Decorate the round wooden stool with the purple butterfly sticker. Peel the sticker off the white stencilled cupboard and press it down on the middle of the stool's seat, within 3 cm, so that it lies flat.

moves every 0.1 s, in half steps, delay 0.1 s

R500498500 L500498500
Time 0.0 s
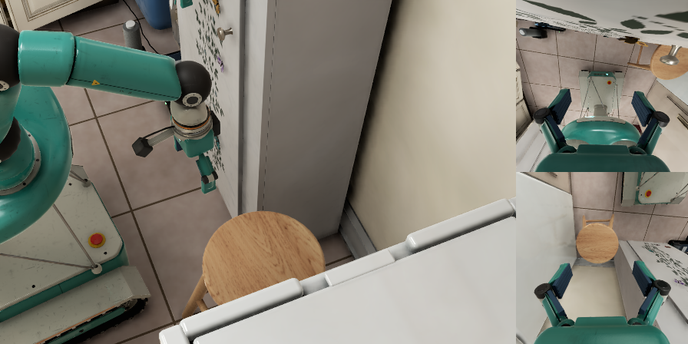C555 R476776441500600500450500586096e410692429 L459774556500600500550500413096e388708557

R497506516502496501500
R495518540504492501500
R494528563511492493500
R494534579518498484494
R492536584524506481500
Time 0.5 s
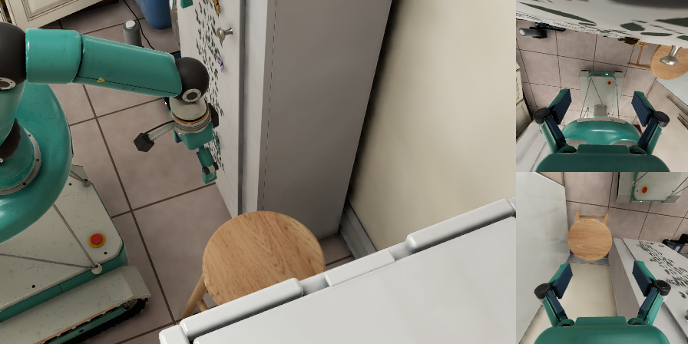C555 R475782451503600506446497584095e411693430 L459774556500600500550500413096e388708557

R494536586526510478492 L498496499
R495536587529512477500
R494536589529514480491
R494538591530514483500
R494542594531514484491
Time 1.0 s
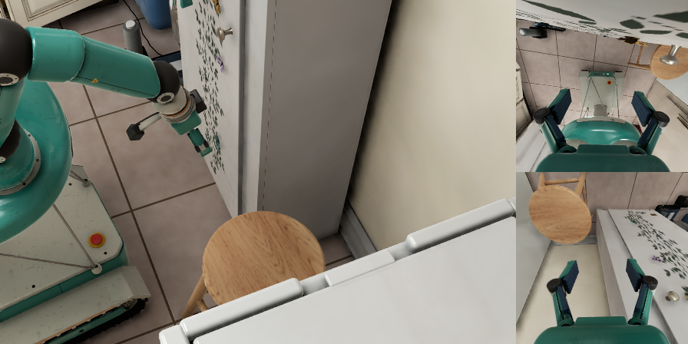C555 R474793475523593528453485587077e411692431 L459773556500600500550500413096e388708557

R494542594530516486500
R494540594529516487492
R493540596526516488500
R492540597526516488492
R493540599524514486500
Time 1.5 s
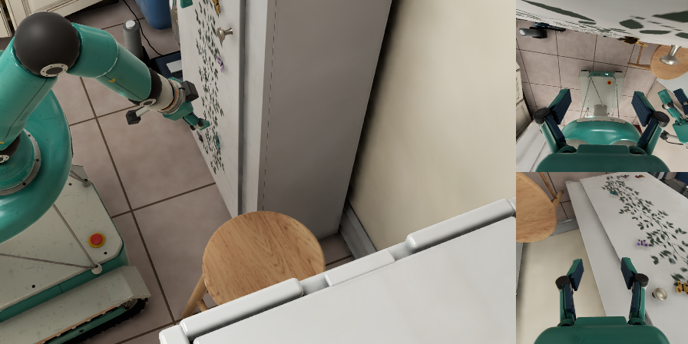C555 R473805501539580546463468587062e425697440 L459773556500600500550500413096e388708557

R495540597524512486500
R496540596523514485500
R497538594523514482500
R500538594521512481500
R501538592521510478500
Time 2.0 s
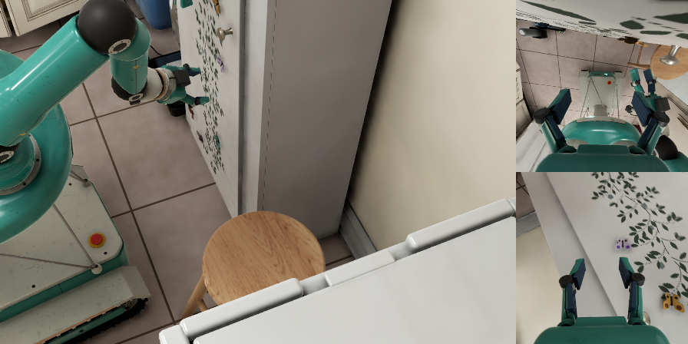C555 R472818530557561555468454583057e444715471 L459774556500600500550500413096e388708557

R505534582515506482500
R506526565510502488500
R507514542508500494500
R503504521
R502500507
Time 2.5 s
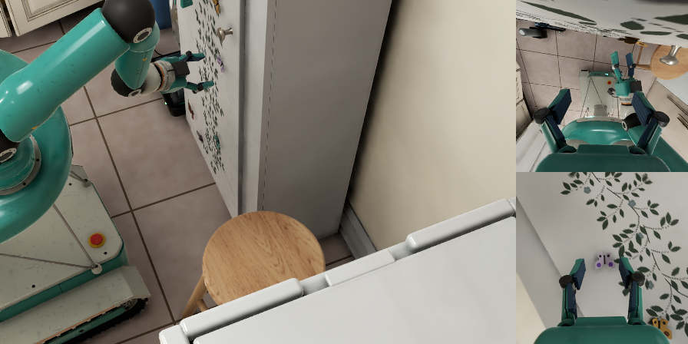C555 R473824545564550559466450579057e446727488 L459774556500600500550500413096e388708557

hold
R500498500
hold
hold
hold
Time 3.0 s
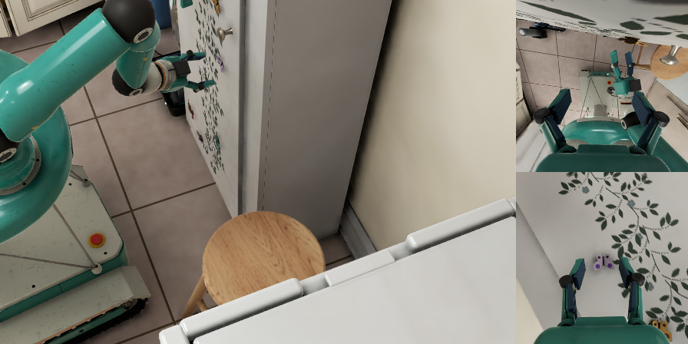C555 R473824545564550559466450579057e446728488 L459774556500600500550500413096e388708557

hold
R498496499
hold
R498496499
hold
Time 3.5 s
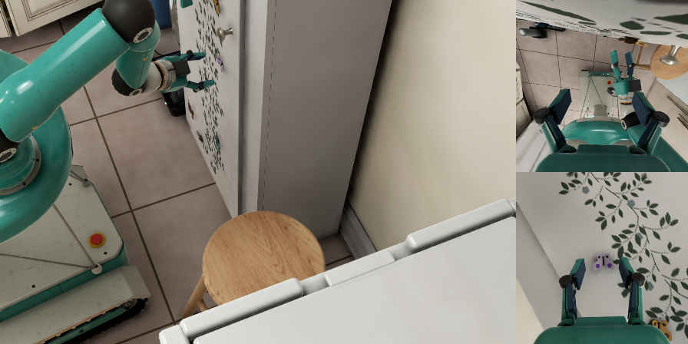C555 R473824545564550559466450579057e446727488 L459774556500600500550500413096e388708557

hold
R508496506498500499500
R518496513497502497500
R523498514496502499500
R523498514
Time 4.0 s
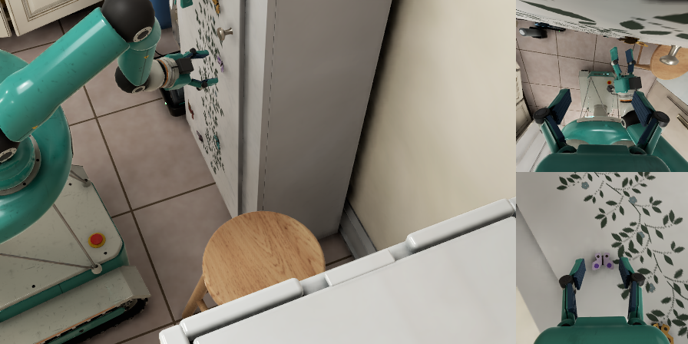C555 R476824547565550557466452581057e446728488 L459774556500600500550500413096e388708557

R521496509498500499500
R513498506
R507498504
R504498501
R503496500
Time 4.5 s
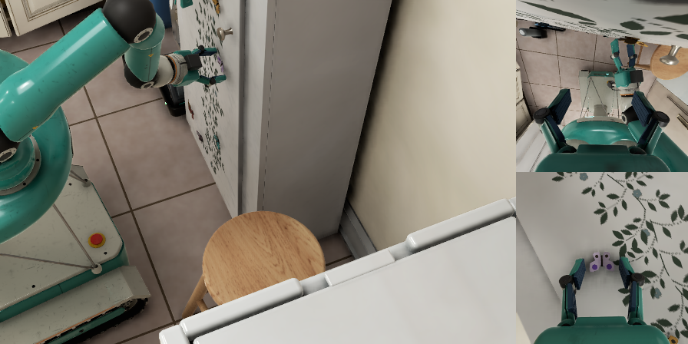C555 R480824549565550557466452581057e446728488 L459774556500600500550500413096e388708557

hold
hold
R500498500500500500482
hold
hold
